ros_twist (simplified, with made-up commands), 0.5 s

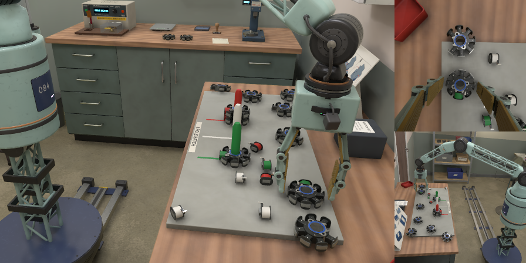R 986 -390 903, 0 0 -100, -99 12 0, 99. Base. Camera 806 -1071 1384, -10 88 -46, 99 12 1

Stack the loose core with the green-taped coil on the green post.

twist: {linear: {x: 0.001, y: 0.000, z: -0.017}, angular: {x: 0.01, y: 0.00, z: 0.00}}
gripper: {position: 0.077}
cmd_vel: {linear: {x: 0.000, y: 0.000}, angular: {z: 0.000}}
